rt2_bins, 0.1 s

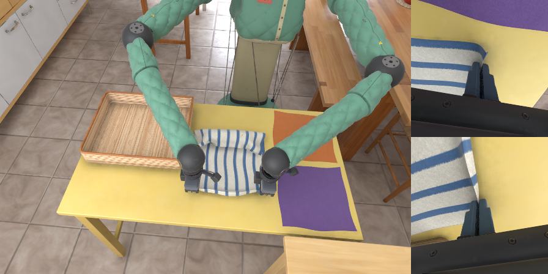R 952 -266 23, 0 3 -100, 100 0 0, 2. L 936 -14 24, 0 -3 -100, 100 0 0, 3. Base. Camera 1398 -185 943, -60 -6 -80, -11 99 1

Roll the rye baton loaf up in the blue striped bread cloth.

0 128 128 128 128 128 128 255 128 128 129 128 128 128 254 128 128 128
